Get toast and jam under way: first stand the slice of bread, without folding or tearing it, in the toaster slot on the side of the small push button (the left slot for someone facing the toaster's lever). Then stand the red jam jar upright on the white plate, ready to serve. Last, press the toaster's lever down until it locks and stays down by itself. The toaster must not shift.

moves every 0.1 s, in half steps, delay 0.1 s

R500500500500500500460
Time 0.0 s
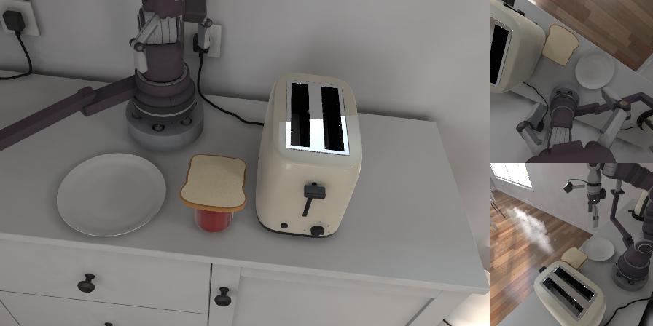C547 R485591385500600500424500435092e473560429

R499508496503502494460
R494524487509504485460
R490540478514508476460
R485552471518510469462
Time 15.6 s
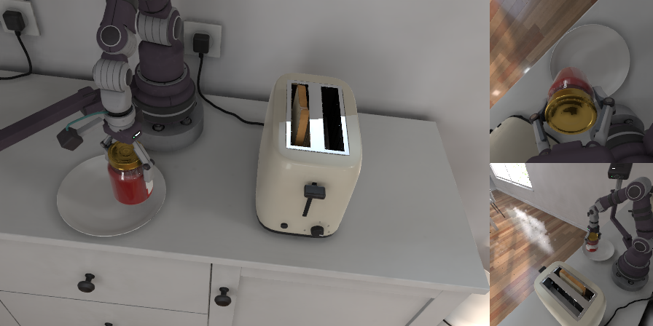C547 R463642377501600500414501551070e468564414

R449540523502512502500
R476540512
R493528505500502500500
hold
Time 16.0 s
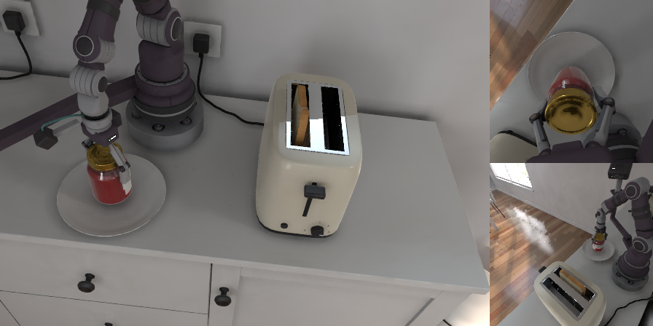C547 R454649381500600500418500557070e464566412

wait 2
R500498500
R500502500
R500506500
R500508500
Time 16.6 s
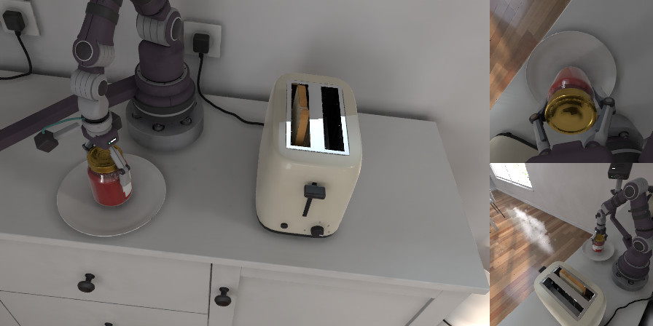C547 R454650381500600500418500557070e463567411

R500508498
R500506498
R500506500
R500498500
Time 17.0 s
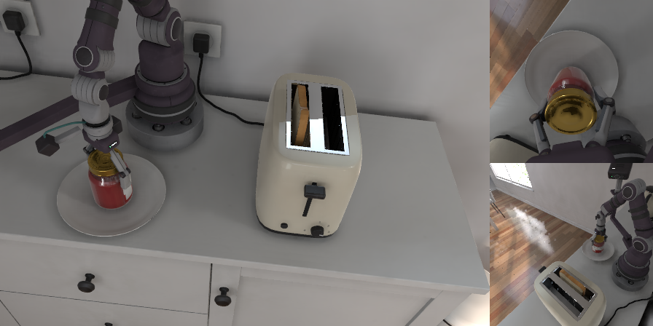C547 R454652381500600500418500557070e463568410

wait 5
R500500500500500500522
hold
hold
hold
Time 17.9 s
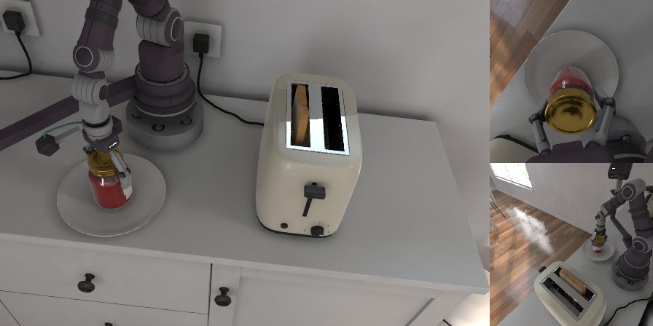C547 R454652381500600500418500557073e463567410

hold
hold
R500498500
R500482500
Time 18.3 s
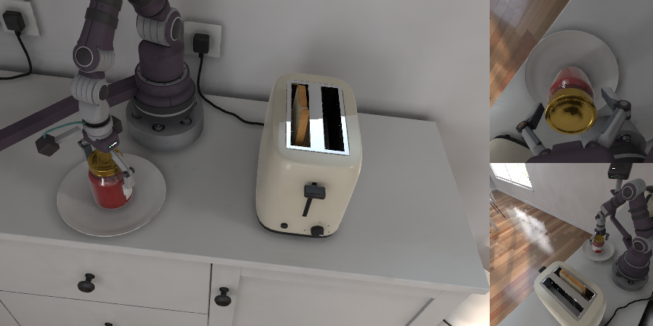C547 R454652381500600500418500557092e463567410

R500460500
R504434501
R508416499
R514422499
